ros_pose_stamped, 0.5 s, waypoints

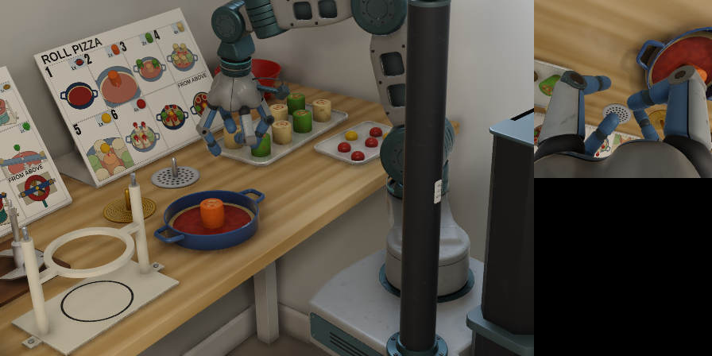R 528 29 111, 12 -1 -99, 31 95 3, 59, tips 0 -39 157, 21 0 125, 0 39 157, -21 0 125. Camera -734 979 812, 70 -57 -44, -65 -76 -5
pose: {position: {x: 0.5275, y: 0.0287, z: 0.1112}, orientation: {x: 0.156, y: 0.986, z: 0.006, w: 0.061}}
gripper: {position: 0.0587}
thumb: {thumb_x: 0.0000, thumb_y: -0.0388, thumb_z: 0.1574}
index: {index_x: 0.0208, index_y: 0.0000, index_z: 0.1246}
middle: {middle_x: 0.0000, middle_y: 0.0388, middle_z: 0.1574}
ring: {ring_x: -0.0208, ring_y: 0.0000, ring_z: 0.1246}

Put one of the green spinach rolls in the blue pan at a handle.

pose: {position: {x: 0.5964, y: -0.0728, z: 0.1071}, orientation: {x: 0.249, y: 0.968, z: 0.006, w: 0.025}}
gripper: {position: 0.0585}
thumb: {thumb_x: 0.0000, thumb_y: -0.0395, thumb_z: 0.1577}
index: {index_x: 0.0209, index_y: 0.0000, index_z: 0.1245}
middle: {middle_x: 0.0000, middle_y: 0.0393, middle_z: 0.1568}
ring: {ring_x: -0.0209, ring_y: 0.0000, ring_z: 0.1245}
